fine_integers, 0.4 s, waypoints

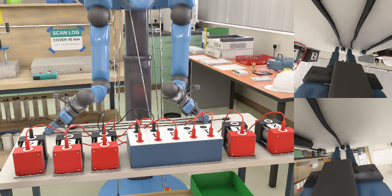R 440 -463 858, 1 -77 -64, 100 1 0, 22. L 431 252 859, 18 74 -64, -97 23 -1, 26. Base. Camera 1793 -228 1399, -95 14 -29, 15 99 -1
43953,-46318,85847,16932,17066,-7878,2159,43127,25182,85912,-14718,18569,6769,2635,0,0,0

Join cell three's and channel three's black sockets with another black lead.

43938,-46247,85818,16935,17073,-7871,0,43127,25177,85794,-14736,18592,6757,27,-6,1,1
